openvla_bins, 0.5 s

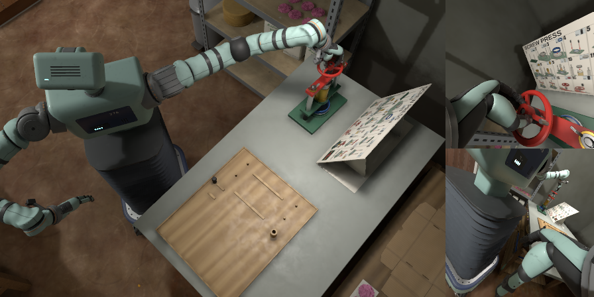R -530 208 1387, -2 20 98, 85 -51 12, 81, tips 13 -10 103, 18 89 104, 3 90 105. L 403 -313 1403, 6 44 90, -97 22 -4, 20, tips 13 -22 105, 18 -54 106, 4 -55 106. Base. Camera 1447, -6 -45 -89

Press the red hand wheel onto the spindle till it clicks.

128 128 128 128 128 128 255 128 128 128 128 128 128 128 128 128 127 127 125 128 128 128 17 128 134 130 129 124 129 128 126 129 128 128 128
